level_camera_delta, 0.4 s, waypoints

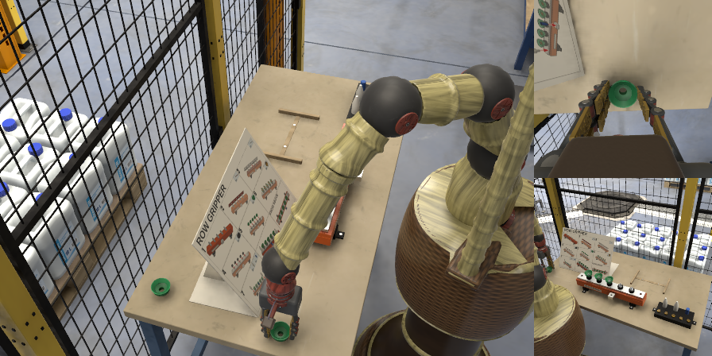R 5 1285 709, -1 100 0, 95 1 -31, 47. Base. Camera 2136, -2 72 69, 100 2 0

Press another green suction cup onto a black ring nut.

R503434508500500500490
